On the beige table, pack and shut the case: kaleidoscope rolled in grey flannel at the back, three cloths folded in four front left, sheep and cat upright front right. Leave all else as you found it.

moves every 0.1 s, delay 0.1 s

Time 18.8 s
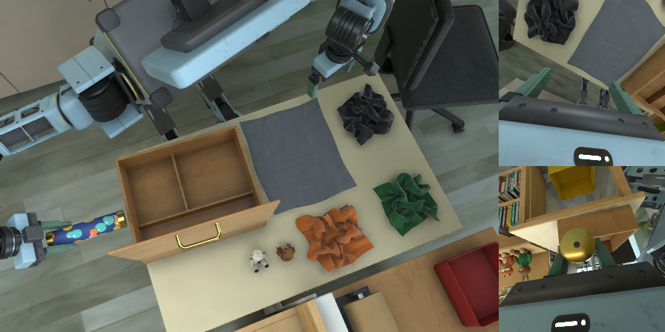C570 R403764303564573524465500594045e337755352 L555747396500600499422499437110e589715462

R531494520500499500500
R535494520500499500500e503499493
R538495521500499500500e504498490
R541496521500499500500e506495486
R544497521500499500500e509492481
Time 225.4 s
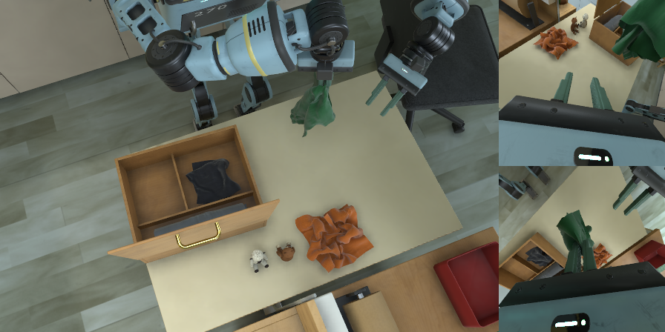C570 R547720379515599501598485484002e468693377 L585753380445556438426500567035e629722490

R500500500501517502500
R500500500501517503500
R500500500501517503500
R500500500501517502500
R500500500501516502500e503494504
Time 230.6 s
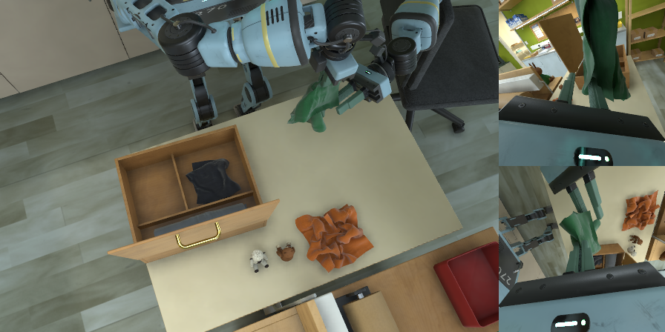C570 R547720379500600500542500409002e474690383 L555739373421510439453553571026e626740478

hold
hold
hold
hold
hold
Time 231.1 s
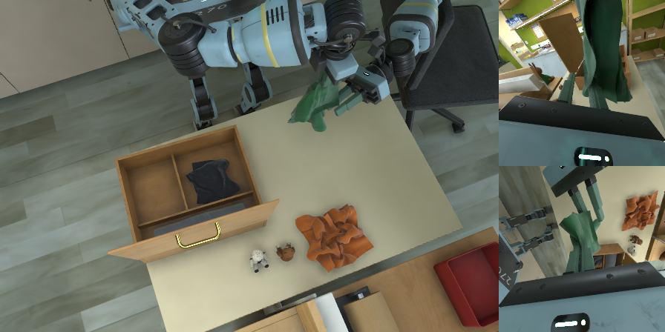C570 R547721379500600500542500409002e474690383 L555739373421511439453553570026e626740478

hold
hold
L499501500500500500484
L497502501500500500474
hold
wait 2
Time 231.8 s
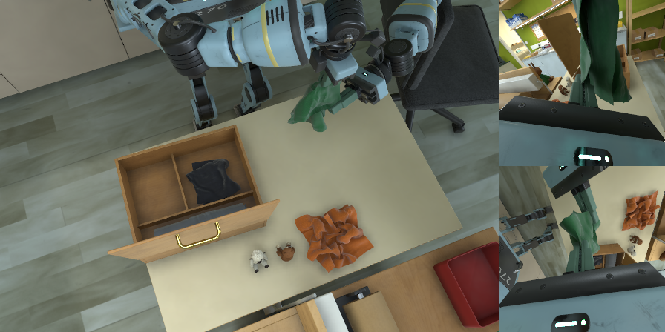C570 R547721379500600500542500409002e474690383 L554740373421511439453553570002e626740478

hold
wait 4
R499503499500500498500 L502497501502500498500
R498506499501500496505 L504493501505499496500
R495508498503501493500 L506490502508498494500
R493510498503502491513e476508482 L507488503511497492500
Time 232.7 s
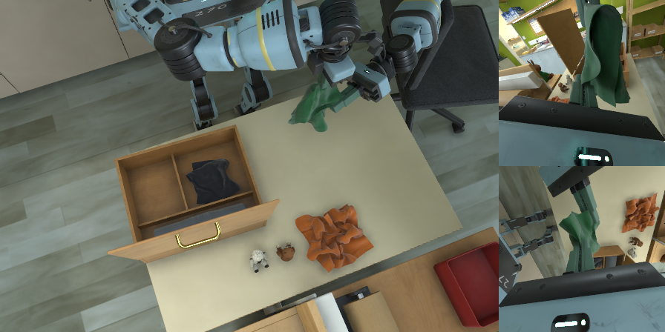C570 R546723379506600502542499409004e470692379 L556737374423519439454550573002e627734478

R493509498503502491500 L508486503512497491500
R493508498503502491511 L509486503512497491500
R493507498504502490500 L509487502512497492500
R493507498504502490508 L508487502512497492500e500479494
R493507498503502490500 L508487502512497492500e499478493
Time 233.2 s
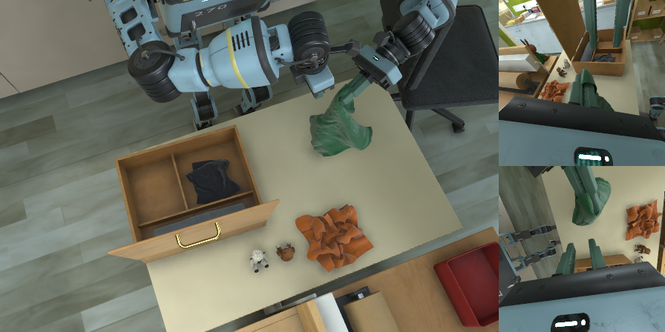C570 R542727377524597508537498407034e456698370 L560730375431544442457540581002e628721476

R492508498503502489500 L508486503512497491500
R491509498504502488500 L508487504511497491500
R490510497505502488500 L508488504511497491500
R489509496505502487500 L508487503512497492500
R489510496504502487500 L507487504512497492500
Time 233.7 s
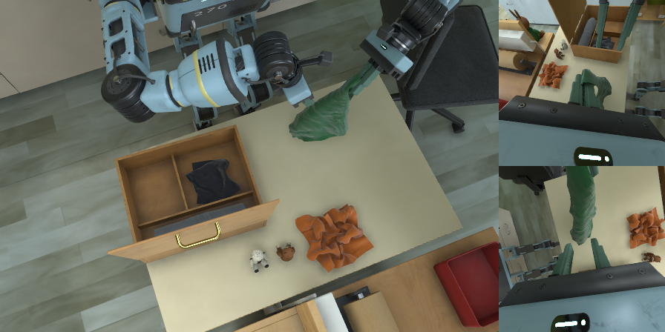C570 R537732376546588513533497406034e440710363 L564723377443566451458528586002e627711471

R489511496504503487500 L508487504512497491500
R489511497505503487500 L508487504512497491500
R490511497504502487500 L507488504512497492500
R491511498504502488500e471523502 L507489504512497492500
R492511498504502488500e473522503 L507490505511497491500
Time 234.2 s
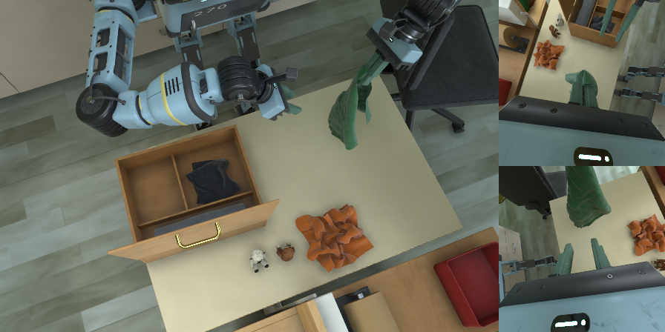C570 R531738374566573517527497404034e423724362 L568716380457584465456514589002e623701463

R493512498504502488500e475523504 L506491505511497491500e490480486
R494514498504502489500 L506491505512497491500
R494511498504502489500 L506490504512497492500
R494514499504502489500 L506493504512497492500
R495514498503502489500 L506493505511497492500
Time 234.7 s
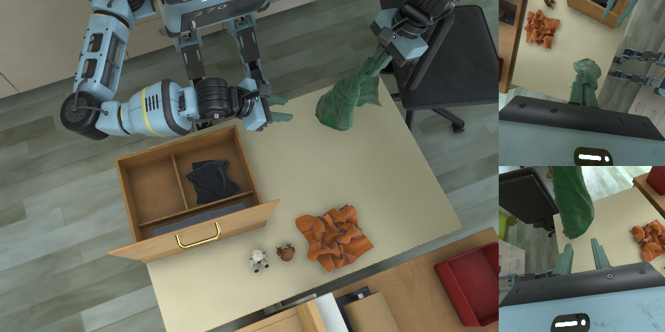C570 R527745373581556519523499403034e410737366 L571711383473595484452502588002e616692455

R496511499503502491500 L505494504509498493500
R498508500502501494500 L503496503507498495500
R499504500501501497500
L501499500501500499500
L501500500
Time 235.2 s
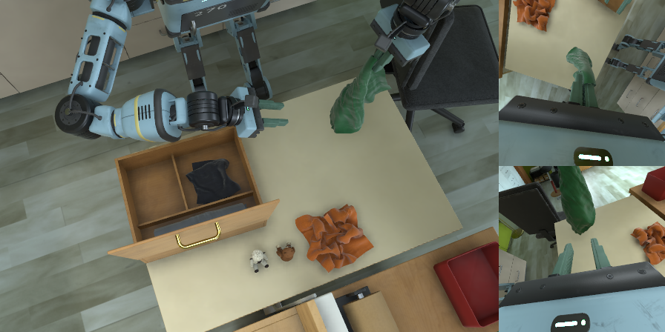C570 R526749373586547518521500402034e405743368 L573709384481598493450496587002e613688451

hold
hold
hold
hold
hold
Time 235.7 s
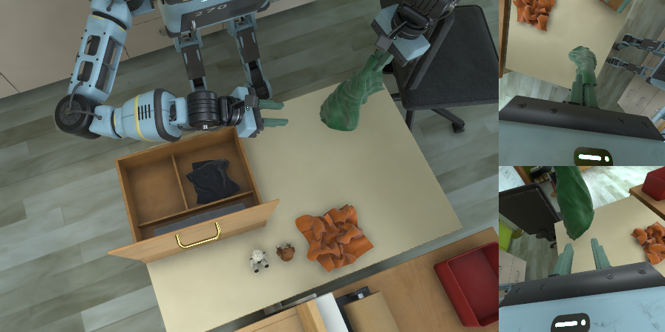C570 R526749373586547518521500402034e405743368 L573709384481598493450496587002e613688451

hold
hold
hold
hold
hold
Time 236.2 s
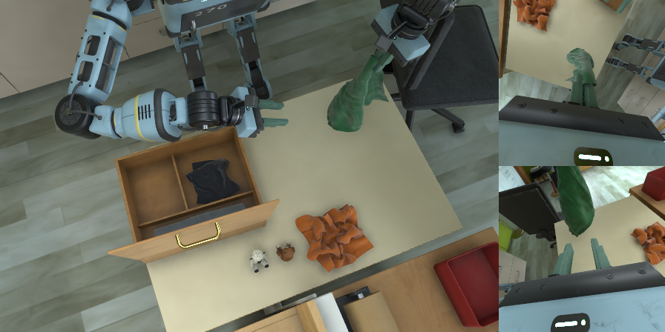C570 R526749373586547518521500402034e405743368 L573709384481598493450496587002e613688451

hold
hold
hold
hold
hold
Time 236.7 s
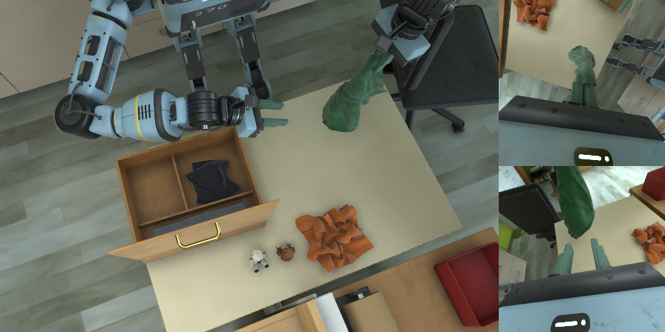C570 R526749373586547518521500402034e405743368 L573709384481598493450496587002e613688451

hold
hold
hold
hold
hold
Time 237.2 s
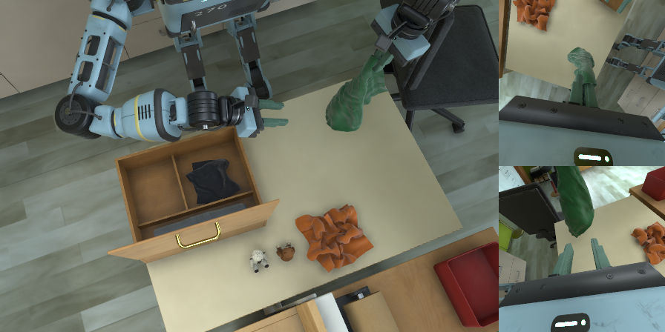C570 R526749373586547518521500402034e405743368 L573709384481598493450496587002e613688451

hold
hold
hold
hold
hold
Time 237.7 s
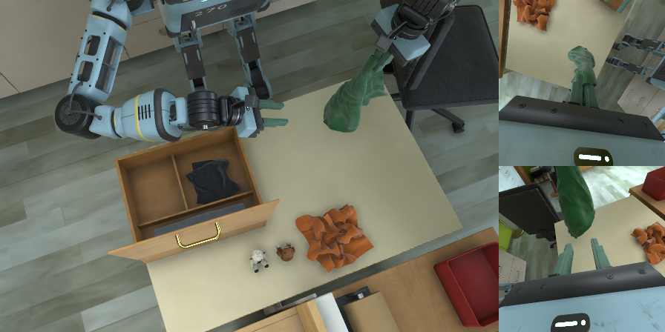C570 R526749373586547518521500402034e405743368 L573709384481598493450496587002e613688451

hold
hold
hold
hold
hold
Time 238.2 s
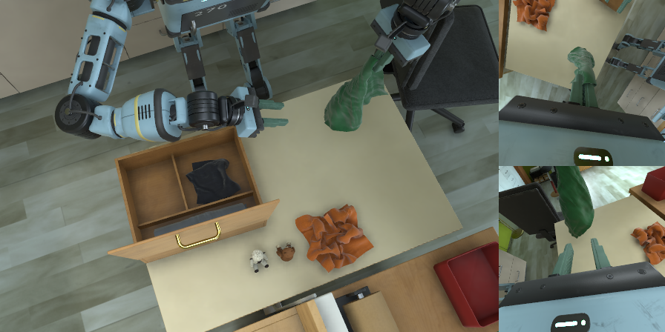C570 R526749373586547518521500402034e405743368 L573709384481598493450496587002e613688451

hold
hold
hold
hold
hold
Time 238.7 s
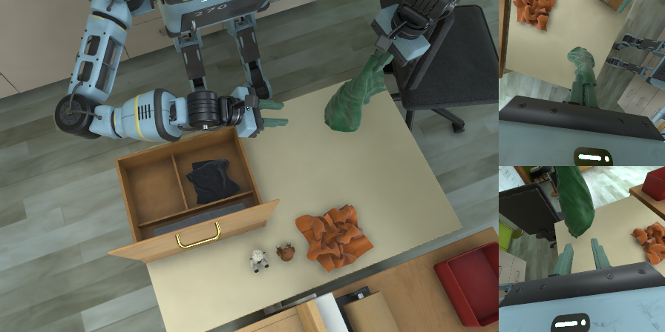C570 R526749373586547518521500402034e405743368 L573709384481598493450496587002e613688451

hold
hold
hold
hold
hold
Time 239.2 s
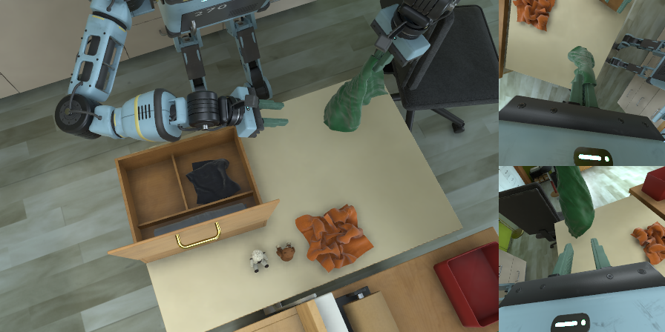C570 R526749373586547518521500402034e405743368 L573709384481598493450496587002e613688451

hold
hold
L500500500501494501500
L500500500502487501500
L500500500504481501500e499495503
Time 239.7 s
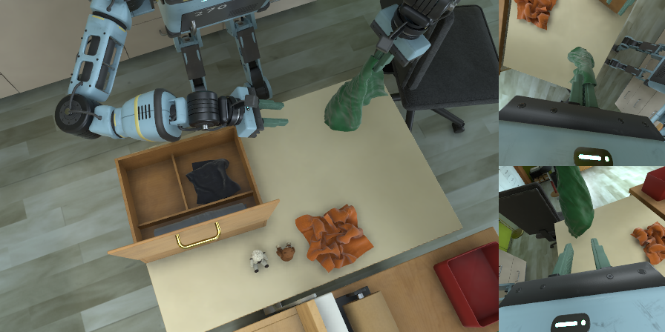C570 R526749373586547518521500402034e405743368 L573709384481598493442495582002e613688451

L500500500505475502500
L500500500505473502500
L500500500505473502500
L500500500505472502500e499494504
L500500500505472502500
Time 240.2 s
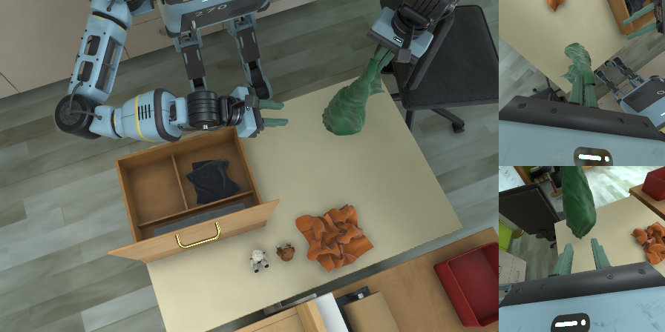C570 R526749373586547518521500402034e405743368 L573710384481598493411485543002e612686453

R500500500 L500500501505472502500
L500500500505472502500
L500500500505473501500
L500500500505473501500e498493503
L500500500505472502500
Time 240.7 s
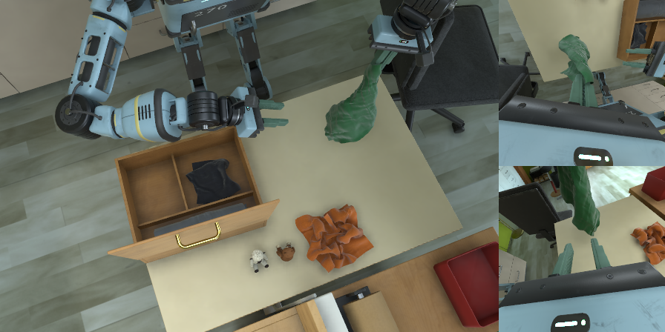C570 R526749373586547518521500402034e405743368 L573710384481598493402481491002e612683454

L500499500505472502500
L500500500505473502500
L500500500505473502500e498493503
L500500500506472502500
L500500500505472502500
